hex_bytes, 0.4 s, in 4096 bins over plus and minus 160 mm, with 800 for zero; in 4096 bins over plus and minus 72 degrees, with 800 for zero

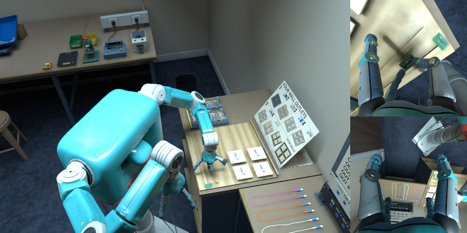R -64 856 517, 0 100 0, 47 0 88, 126, tips 0 -73 123, 72 0 123, 0 72 123, -72 0 123. L 98 1289 953, 0 100 0, 16 0 -99, 27, tips 0 20 122, 81 0 120, 0 -20 122, -80 0 120. Base. Camera 2170, -5 69 72, 100 7 0

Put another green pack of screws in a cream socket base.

800800800800800800000800800800800800800800800800800800800ADA4857AF800800800E758008008007DB80080280080080080D80080C800800800
